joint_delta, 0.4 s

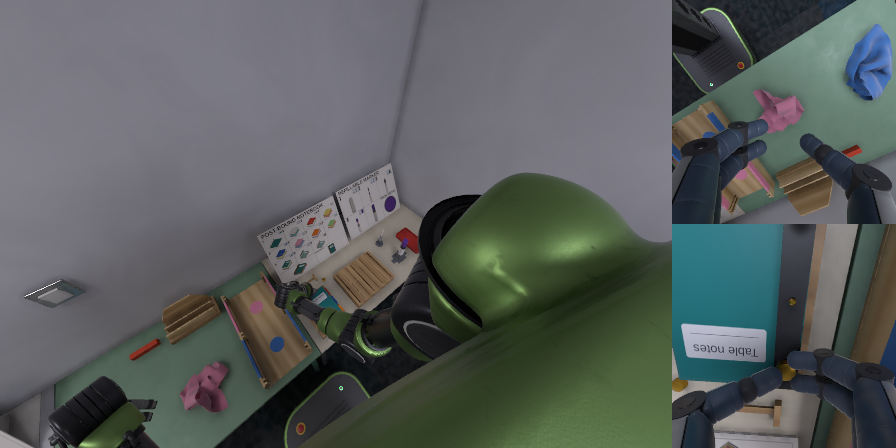R joints -17 8 60 -41 -78 -70, 468 -179 803, 0 -1 -100, -17 99 -1, 5, tips 0 -10 126, 12 12 132, -12 13 131. L joints 13 -11 129 -26 -87 -143, 402 342 1085, 0 0 -100, 57 82 0, 32, tips 0 25 145, 12 -24 147, -12 -24 147. Torso joints 813. Base. Head -39 50. Camera 92 -47 1814, 50 -40 -77, -62 -78 0

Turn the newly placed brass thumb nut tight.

R501502495502501505507t500496500i500504500m500504500 L500500500500500500501t500500500i500500500m500500500 B500500500
